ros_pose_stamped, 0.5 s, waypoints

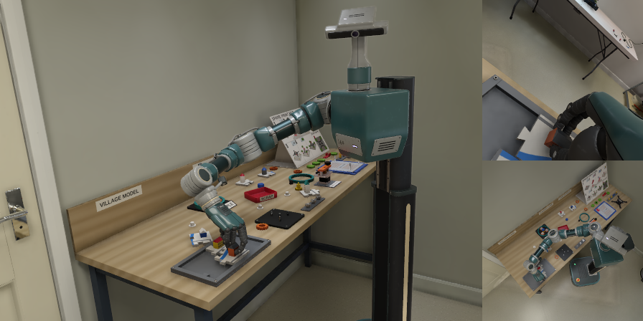R 546 77 43, 0 0 -100, -59 81 0, 16, tips 15 32 124, 24 63 125, 7 63 125, -10 42 56, -22 42 51. Base. Camera 876 1110 582, -33 -91 -25, -93 35 -7
pose: {position: {x: 0.5459, y: 0.0769, z: 0.0425}, orientation: {x: -0.308, y: 0.951, z: -0.001, w: 0.001}}
gripper: {position: 0.0157}
thumb: {thumb_x: 0.0152, thumb_y: 0.0321, thumb_z: 0.1241}
index: {index_x: 0.0237, index_y: 0.0629, index_z: 0.1249}
middle: {middle_x: 0.0069, middle_y: 0.0626, middle_z: 0.1251}
ring: {ring_x: -0.0104, ring_y: 0.0421, ring_z: 0.0559}
little: {little_x: -0.0219, little_y: 0.0416, little_z: 0.0506}
base: {forward: 0.0000, left: 0.0000, turn_left: 0.000}

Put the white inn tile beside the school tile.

pose: {position: {x: 0.5460, y: 0.0767, z: 0.0354}, orientation: {x: -0.308, y: 0.951, z: -0.001, w: 0.001}}
gripper: {position: 0.0012}
thumb: {thumb_x: 0.0168, thumb_y: 0.0486, thumb_z: 0.1186}
index: {index_x: 0.0228, index_y: 0.0550, index_z: 0.1231}
middle: {middle_x: 0.0055, middle_y: 0.0536, middle_z: 0.1214}
ring: {ring_x: -0.0106, ring_y: 0.0424, ring_z: 0.0556}
little: {little_x: -0.0215, little_y: 0.0415, little_z: 0.0506}
